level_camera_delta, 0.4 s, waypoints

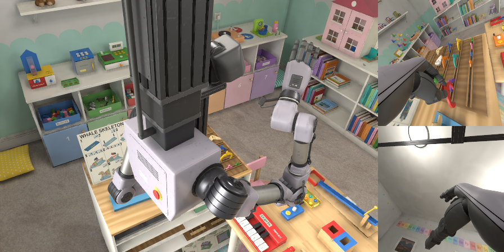R 366 479 936, 39 -4 92, 0 -100 -4, 96, tips 15 -12 123, 26 105 124, 5 106 125, -16 106 122, -40 102 103. L 5 1241 1163, 2 100 2, -39 3 -92, 1, tips 14 -34 124, 21 -57 126, 5 -44 63, -12 -42 56, -28 -39 52. Base. Camera 1388, 1 64 77, 100 -2 0

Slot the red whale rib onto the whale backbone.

R500500500t500500500i500500500r500500500 L457479498500466501499t503488497i499513495m500500500r500500500l500500499 B500500500
